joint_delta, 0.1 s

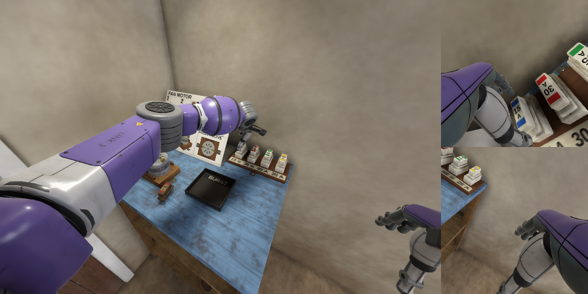R joints 90 55 -50 141 -126 102 -111, 434 -162 983, 0 0 -100, 100 0 0, 96, tips 15 -12 123, 21 106 124, 4 106 125, -13 107 122. L joints 118 29 -100 54 61 -56 36, 734 263 899, -1 25 -97, -100 -5 0, 49, tips 15 -3 124, 15 -90 126, 6 -43 73, -10 -41 64. Torso joints 389. Base. Head 31 35. Camera 175 46 1286, 70 43 -57, 52 -85 0

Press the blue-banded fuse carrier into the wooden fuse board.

R500500500500500500500500 L537517509535514460491499t500500500i500500500m500500500r500501501 B500500500
